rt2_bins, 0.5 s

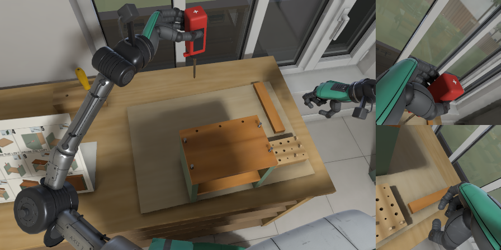R 571 -197 187, -1 0 -100, 60 80 0, 10, tips 17 29 106, 18 65 108, 7 43 74, -10 41 66, -21 39 59. L 573 206 480, 38 -89 -24, -92 -39 2, 37, tips 14 -19 125, 20 -71 125, 4 -71 126, -12 -71 121, -28 -67 109. Base. Camera 78 174 880, 50 4 -87, 9 -100 1

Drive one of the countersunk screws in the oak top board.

0 128 128 128 128 128 128 229 128 128 128 128 128 128 128 128 128 128 128 128 128 128 128 128 128 128 128 128 128 195 129 128 128 129 128 129 128 128 128 128 127 128 128 128 128 84 128 128
